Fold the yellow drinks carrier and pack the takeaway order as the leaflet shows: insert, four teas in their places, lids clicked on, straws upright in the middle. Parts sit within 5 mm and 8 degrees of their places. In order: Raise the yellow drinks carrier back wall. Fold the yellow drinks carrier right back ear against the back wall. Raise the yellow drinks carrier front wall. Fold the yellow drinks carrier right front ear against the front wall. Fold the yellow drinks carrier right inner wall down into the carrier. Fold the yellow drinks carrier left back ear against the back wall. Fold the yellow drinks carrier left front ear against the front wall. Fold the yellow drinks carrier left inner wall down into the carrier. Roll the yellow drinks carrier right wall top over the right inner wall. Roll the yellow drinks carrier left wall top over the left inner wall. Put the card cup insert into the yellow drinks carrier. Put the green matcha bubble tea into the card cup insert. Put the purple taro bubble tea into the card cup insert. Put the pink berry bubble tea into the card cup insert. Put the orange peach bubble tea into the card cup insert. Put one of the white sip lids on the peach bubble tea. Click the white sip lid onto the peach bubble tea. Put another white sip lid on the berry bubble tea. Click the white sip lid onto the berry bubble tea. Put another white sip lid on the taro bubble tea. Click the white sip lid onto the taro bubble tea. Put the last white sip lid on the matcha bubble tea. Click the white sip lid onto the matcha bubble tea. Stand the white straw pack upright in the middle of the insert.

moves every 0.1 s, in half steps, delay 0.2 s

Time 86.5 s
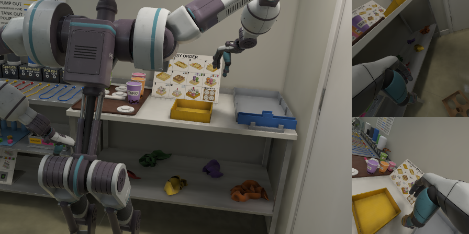C521 R563593688489597520460477589074t521511653i530605654m506605655e585476569 L374713630496600507423501437041t522473654i530411655m506412655e273578601

R509454496510488506500e503498473 L472588432502504504500e514552485
R509456496508488505500e502500475 L473588434502504504500e517554485
R511454498508490505500e502500475 L473590434502506504500e520556484
R509456496508488505500e503502476 L471590434502506504500e522558483
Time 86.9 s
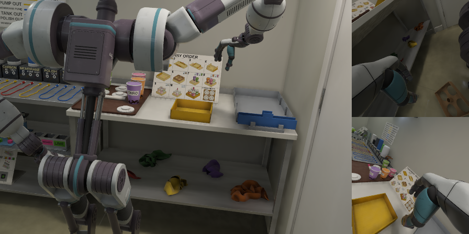C521 R564583687483595525454470583074t521511653i530605654m506605655e586476562 L368732616494599509421500439041t522473654i530412655m506412655e275588598

R509454496511488505500e504502479 L471590434502504504500e523558482
R510456495510488504500e504504479 L472590432502504504500e526560481
R510456495508488505500e505504482 L473590434502506504500e529562480
R509458496508490505500 L474584436e529558480
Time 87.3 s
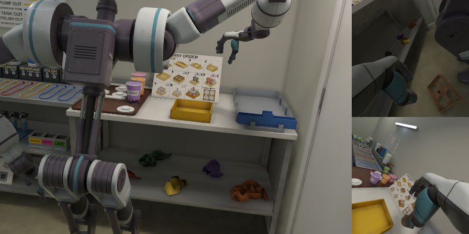C521 R566574687479593531448463577074t521511653i530605654m506605655e586477557 L362750603492599511419500441041t522473654i530411655m506412655e280599595

R506472499505494503500 L482552460501502503500
R500490500502496501500 L493520484
hold
hold
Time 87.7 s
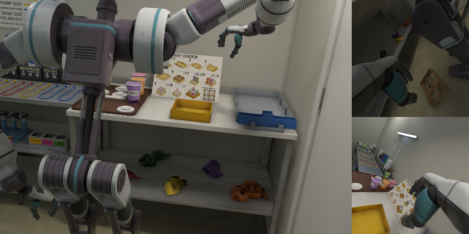C521 R567567686474591533445458572074t521511653i530605654m506605655e587477554 L357764592491599513417499444041t522473654i530412655m506412655e285610591

hold
hold
R500504500 L499502497
R502514501e504514500 L499510494e493510477
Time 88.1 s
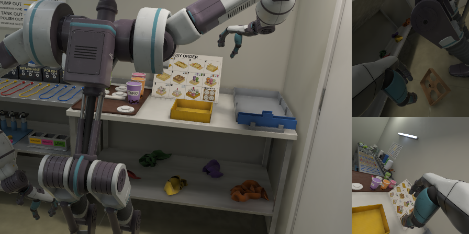C521 R567567686474591533444458572074t521511653i530605654m506605655e587478554 L358764592490599512417499444041t522473654i530411655m506412655e285611591

R502528501e504528500 L499524494e490522460
R500540500497500501500e503542499 L497534493e489534458
R500546500e503548499 L501542498500500500500e492542464
R499554502e504554500 L501552498e495550466
